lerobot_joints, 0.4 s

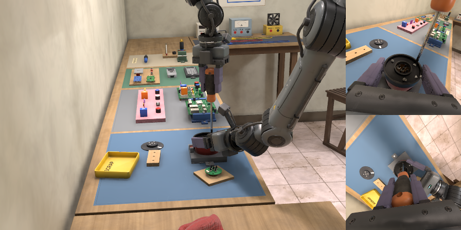R joints 66 11 -104 97 -73 -26 115, 328 -2 205, 0 2 -100, -87 50 1, 33. L joints 21 28 -98 62 28 26 -137, 342 30 59, 42 -85 -32, -89 -45 1, 81. Torso joints 670. Base. Camera 505 1176 544, -5 -94 -33, -100 7 -4
{"right_j1.pos": 66.1, "right_j2.pos": 11.2, "right_j3.pos": -104.4, "right_j4.pos": 97.3, "right_j5.pos": -72.6, "right_j6.pos": -25.5, "right_j7.pos": 114.9, "right_grip.pos": 35, "left_j1.pos": 21.1, "left_j2.pos": 27.9, "left_j3.pos": -98.4, "left_j4.pos": 61.5, "left_j5.pos": 27.7, "left_j6.pos": 25.9, "left_j7.pos": -137.2, "left_grip.pos": 86, "t1.pos": 670.1, "forward.pos": 0.0, "left.pos": 0.0, "turn_left.pos": 0.0}

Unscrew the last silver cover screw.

{"right_j1.pos": 64.0, "right_j2.pos": 11.3, "right_j3.pos": -103.0, "right_j4.pos": 96.3, "right_j5.pos": -73.3, "right_j6.pos": -27.8, "right_j7.pos": 141.8, "right_grip.pos": 21, "left_j1.pos": 21.2, "left_j2.pos": 28.1, "left_j3.pos": -98.5, "left_j4.pos": 61.9, "left_j5.pos": 27.7, "left_j6.pos": 25.6, "left_j7.pos": -137.3, "left_grip.pos": 77, "t1.pos": 669.0, "forward.pos": 0.0, "left.pos": 0.0, "turn_left.pos": 0.0}
